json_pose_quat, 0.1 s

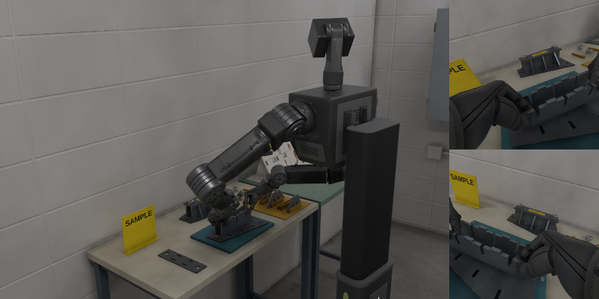R 435 24 74, -6 45 -89, 99 10 -1, 3, tips 13 29 106, 21 43 106, 5 45 105, -8 36 47, -18 35 42. L 412 182 74, 7 -45 -89, -98 -19 2, 3, tips 12 -29 105, 20 -44 106, 4 -45 105, -9 -36 47, -18 -35 43. Base. Camera -804 1242 870, 72 -63 -29, -67 -74 -3
{"right": {"position": [0.435, 0.024, 0.074], "rotation": [0.179, -0.653, -0.720, -0.152], "gripper": 0.003, "thumb": [0.013, 0.029, 0.106], "index": [0.021, 0.043, 0.106], "middle": [0.005, 0.045, 0.105], "ring": [-0.008, 0.036, 0.047], "little": [-0.018, 0.035, 0.042]}, "left": {"position": [0.412, 0.182, 0.074], "rotation": [0.155, 0.751, -0.619, 0.173], "gripper": 0.003, "thumb": [0.012, -0.029, 0.105], "index": [0.020, -0.044, 0.106], "middle": [0.004, -0.045, 0.105], "ring": [-0.009, -0.036, 0.047], "little": [-0.018, -0.035, 0.043]}, "base": [0.000, 0.000, 0.000]}

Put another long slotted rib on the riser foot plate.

{"right": {"position": [0.435, 0.024, 0.076], "rotation": [0.179, -0.653, -0.721, -0.152], "gripper": 0.005, "thumb": [0.013, 0.028, 0.106], "index": [0.021, 0.046, 0.107], "middle": [0.005, 0.047, 0.105]}, "left": {"position": [0.412, 0.182, 0.076], "gripper": 0.004, "thumb": [0.012, -0.028, 0.105], "index": [0.020, -0.048, 0.107], "middle": [0.004, -0.048, 0.105], "little": [-0.018, -0.036, 0.043]}}
